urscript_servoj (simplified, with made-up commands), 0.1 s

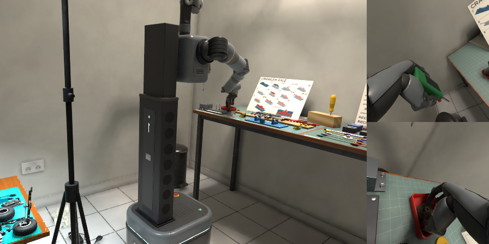R joints 77 8 -98 50 73 -23 27, 675 152 814, 5 6 -100, 69 72 8, 9, tips 17 28 107, 25 60 109, 6 45 64, -14 43 57. L joints 72 89 -70 79 -87 53 -166, 647 401 1071, 0 0 -100, -100 -8 0, 36, tips 16 -18 123, 26 -70 124, 6 -70 125, -16 -87 121. Torso joints 662. Base. Camera -980 -1182 1135, 65 73 -21, 75 -66 5
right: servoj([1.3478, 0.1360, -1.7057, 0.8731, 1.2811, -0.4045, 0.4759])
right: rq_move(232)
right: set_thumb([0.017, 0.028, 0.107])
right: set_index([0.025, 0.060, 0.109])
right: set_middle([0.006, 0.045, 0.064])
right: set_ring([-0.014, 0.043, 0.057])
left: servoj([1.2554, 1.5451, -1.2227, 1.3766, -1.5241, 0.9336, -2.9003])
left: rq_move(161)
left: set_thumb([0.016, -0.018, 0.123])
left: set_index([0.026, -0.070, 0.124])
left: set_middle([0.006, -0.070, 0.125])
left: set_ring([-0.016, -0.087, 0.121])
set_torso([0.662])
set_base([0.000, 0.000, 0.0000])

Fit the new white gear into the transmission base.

right: servoj([1.3801, 0.1766, -1.7105, 0.9377, 1.2680, -0.4184, 0.5184])
right: rq_move(229)
right: set_thumb([0.017, 0.029, 0.107])
right: set_index([0.025, 0.064, 0.109])
right: set_middle([0.006, 0.045, 0.070])
right: set_ring([-0.014, 0.042, 0.062])
left: servoj([1.2584, 1.5472, -1.2213, 1.3789, -1.5245, 0.9375, -2.8990])
left: rq_move(200)
left: set_thumb([0.022, -0.055, 0.111])
left: set_index([0.024, -0.046, 0.116])
left: set_middle([0.006, -0.055, 0.119])
set_base([0.000, 0.000, -0.0004])
